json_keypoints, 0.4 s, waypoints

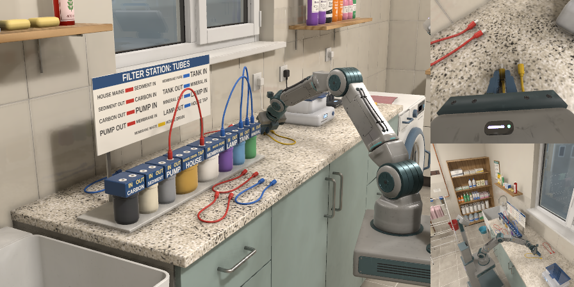R 633 -489 920, 45 -55 -70, -77 -64 1, 13. Base. Camera 5 1840 1523, 33 -91 -26, -94 -34 -2
{"arm": {"points": [579.3, -423.2, 1004.3, 645.9, -478.8, 919.9, 620.9, -499.7, 920.2]}, "base": [0.0, 0.0, 0.000]}

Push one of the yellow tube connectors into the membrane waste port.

{"arm": {"points": [557.5, -348.4, 1138.1, 602.4, -422.5, 1054.5, 584.3, -431.1, 1054.8]}}
